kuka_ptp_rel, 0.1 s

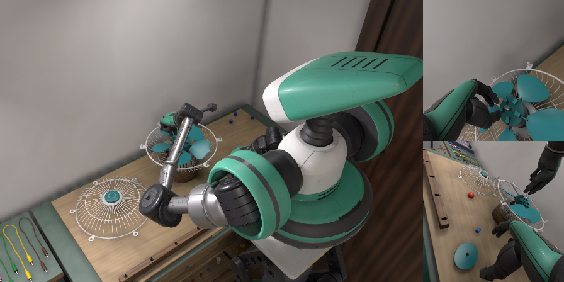R joints 3 49 -39 131 25 -60 22, 328 -98 110, 0 1 -100, 82 58 1, 78, tips 15 0 124, 23 93 125, 6 93 125, -10 40 66, -22 39 59. L joints 48 18 -55 93 16 -80 49, 553 19 210, 9 2 -100, -99 8 -9, 13, tips 16 -33 124, 24 -61 126, 6 -61 125, -10 -41 66, -21 -40 59. Torso joints 398. Base. Camera -349 637 1159, 56 -49 -67, -64 -77 4

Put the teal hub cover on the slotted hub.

R: PTP_REL {A1 -2.35, A2 -2.17, A3 -1.14, A4 -1.32, A5 -5.44, A6 0.33, A7 2.34}
R: GRIP(78.4)
L: GRIP(13.9)
